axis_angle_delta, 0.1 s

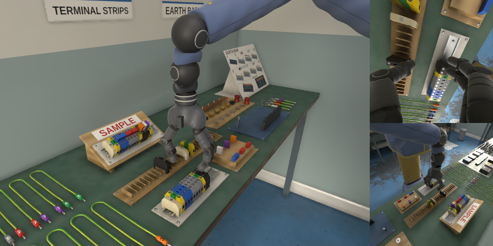R 616 -178 64, -6 0 -100, -95 -30 5, 75, tips 0 -50 177, 15 48 178, -15 48 177. Camera 203 308 473, 60 -68 -41, -75 -66 1

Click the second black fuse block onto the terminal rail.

position: 0.9 0.2 0.6; rotation: 0.04 -0.99 -0.14 3.1; gripper: 8.0; thumb: 0.0 -0.3 0.0; index: 0.0 0.3 0.0; middle: 0.0 0.2 0.5
